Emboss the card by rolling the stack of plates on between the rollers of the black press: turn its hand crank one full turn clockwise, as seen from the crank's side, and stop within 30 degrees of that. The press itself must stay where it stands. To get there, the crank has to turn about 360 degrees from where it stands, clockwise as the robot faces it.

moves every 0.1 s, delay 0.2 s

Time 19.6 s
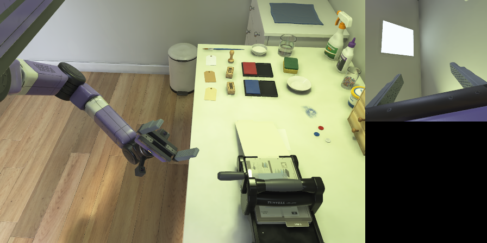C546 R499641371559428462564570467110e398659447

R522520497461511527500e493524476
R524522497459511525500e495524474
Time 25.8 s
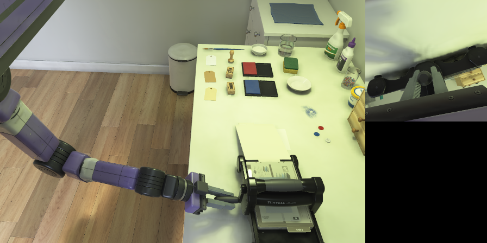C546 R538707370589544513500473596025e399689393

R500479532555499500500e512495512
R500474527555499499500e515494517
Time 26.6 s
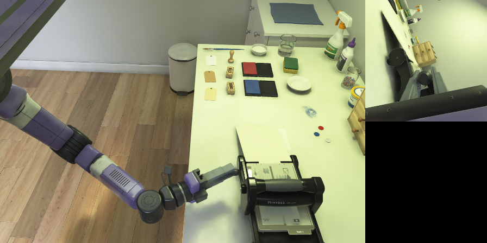C546 R537688385589488544501404472025e410683407

R502468485556501500500e519479531
R502471479556500500500e519477531
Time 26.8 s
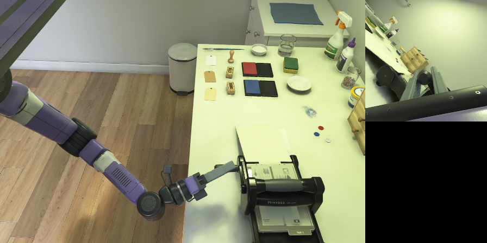C546 R537682383589473536501422437025e413680413

R502475474555500500500e518476530
R502480469555501501500
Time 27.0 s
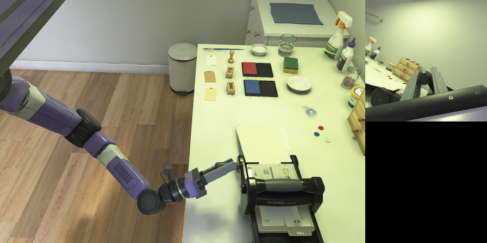C546 R538676380589461522502453412025e417675419

R502485467554501501500
R502492468548502500500
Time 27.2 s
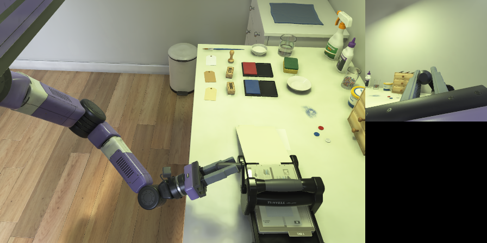C546 R538672375590457506503491400025e420670426

R502497472541502500500
R501500477531501501500
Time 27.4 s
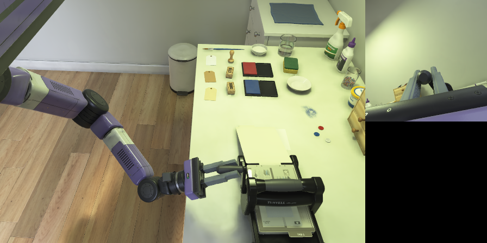C546 R538670370590457495503519402025e421668429

R501502482523501501500
R501502488514501501500
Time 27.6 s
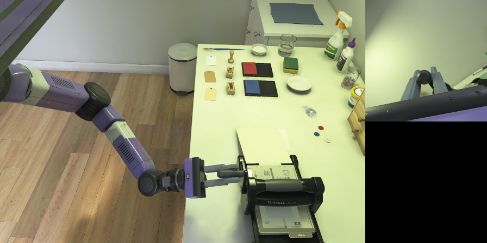C546 R538670365590461482503547412024e423662434

hold
hold
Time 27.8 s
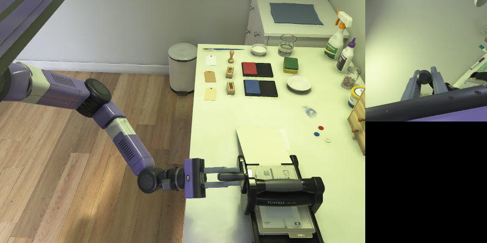C546 R538670364590463478503555416024e423661435

R501501495503501501525
hold
hold
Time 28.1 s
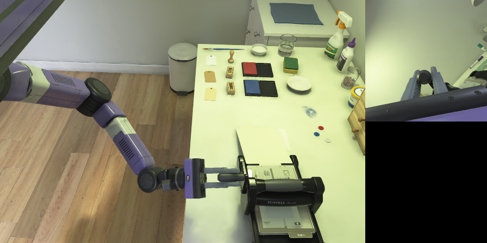C546 R538670364590463478503555417024e423661435

hold
hold
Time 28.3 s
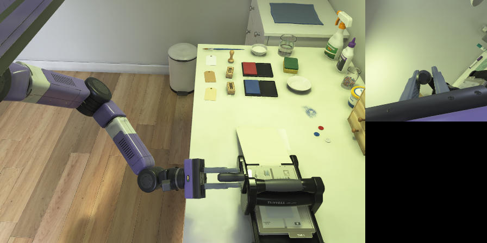C546 R538671362590464477502556417049e424661435

R500499500
R499498499500500500517
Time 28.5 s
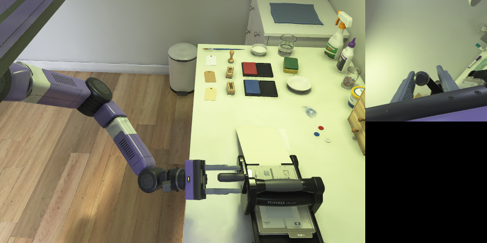C546 R538671362590464477501557418049e424661435

R495490498498500500500
R490481497496499501500e494499505
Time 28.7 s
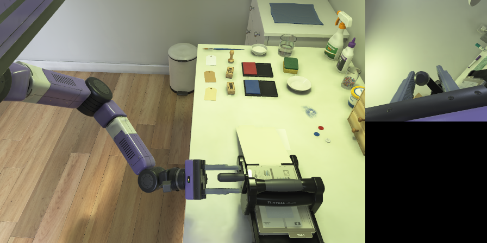C546 R538670362590464477501557418067e424661436

R485476493494499502500
R482473490492499502500
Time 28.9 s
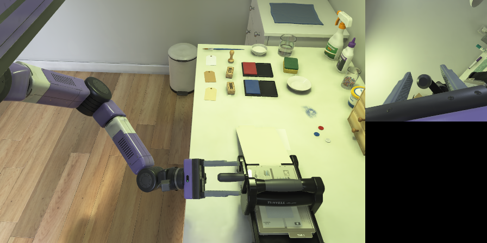C546 R536667362591464478502555416066e422660437

R481473488491499502500
R482474487491499502500
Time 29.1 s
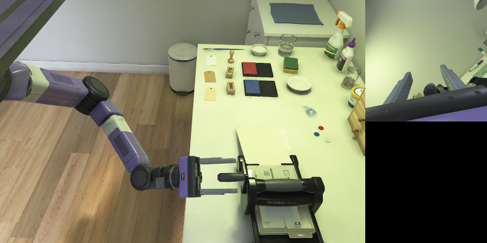C546 R533663360591464480501551414066e421661437

R485478489493499502500
R490484493495499501500
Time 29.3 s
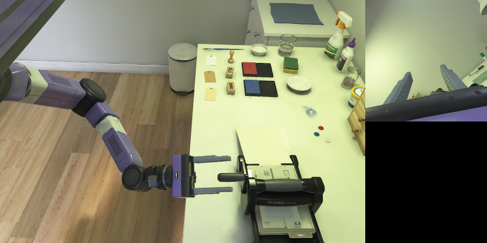C546 R528656357592465484501543410066e417664436

R495491496
R498497498499500500500
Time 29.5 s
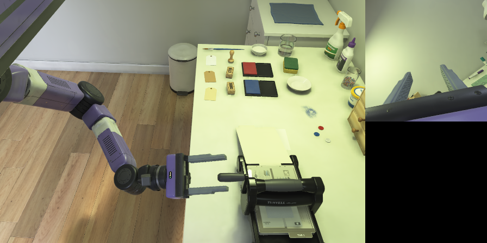C546 R526653355593466486501541409066e416664435

hold
hold
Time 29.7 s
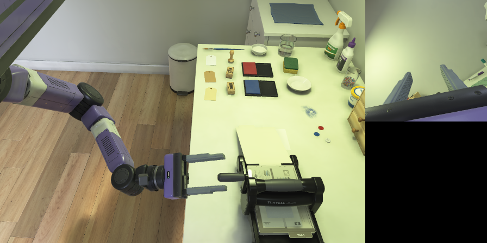C546 R526651355593465487501539408066e416665435

hold
hold
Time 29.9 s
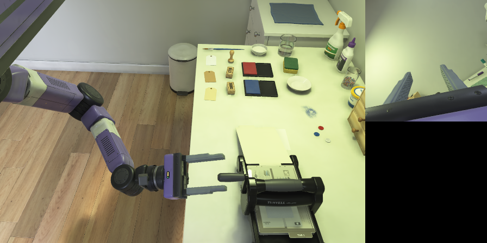C546 R526652355593466487501539408066e416665434

hold
hold
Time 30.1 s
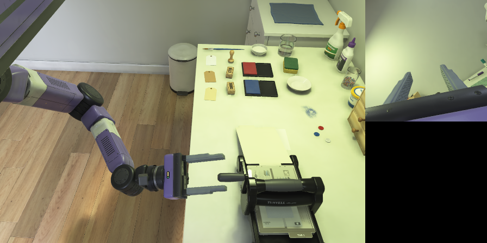C546 R526652355593465487501539408066e416665434

hold
hold
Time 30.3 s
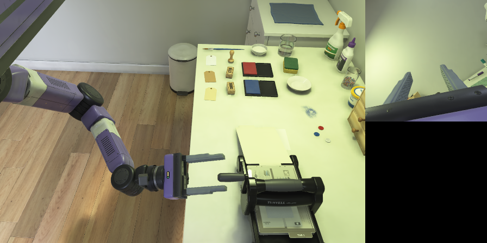C546 R526652355593465487501539408066e416665434

hold
hold
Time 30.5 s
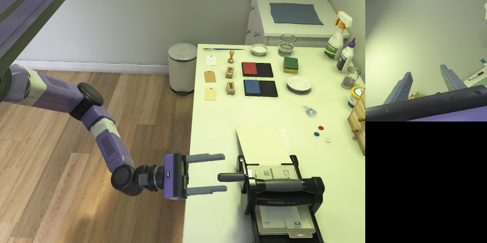C546 R526652355593465487501539408066e416665434

done
